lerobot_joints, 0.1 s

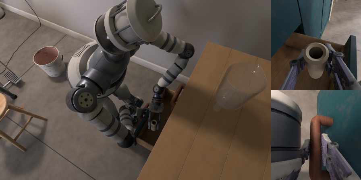R joints 72 4 40 93 160 -53 -118, 168 77 54, 28 56 -78, 94 0 34, 23. L joints 96 26 41 110 135 -36 -69, 299 -34 180, 29 -77 -57, -94 -35 0, 37. Torso joints 314. Camera 438 -368 1220, -31 41 -86, 86 50 -6
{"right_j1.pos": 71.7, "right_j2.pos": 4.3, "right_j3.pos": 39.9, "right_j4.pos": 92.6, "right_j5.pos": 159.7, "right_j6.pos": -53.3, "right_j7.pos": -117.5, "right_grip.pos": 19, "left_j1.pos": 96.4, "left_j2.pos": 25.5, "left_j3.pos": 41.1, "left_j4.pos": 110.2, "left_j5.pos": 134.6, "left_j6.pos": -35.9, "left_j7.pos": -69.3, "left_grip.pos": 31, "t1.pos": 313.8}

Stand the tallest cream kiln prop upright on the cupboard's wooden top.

{"right_j1.pos": 71.9, "right_j2.pos": 4.1, "right_j3.pos": 39.9, "right_j4.pos": 92.5, "right_j5.pos": 160.2, "right_j6.pos": -53.0, "right_j7.pos": -117.8, "right_grip.pos": 1, "left_j1.pos": 103.3, "left_j2.pos": 28.2, "left_j3.pos": 37.7, "left_j4.pos": 123.6, "left_j5.pos": 139.9, "left_j6.pos": -41.6, "left_j7.pos": -74.7, "left_grip.pos": 23, "t1.pos": 313.7}
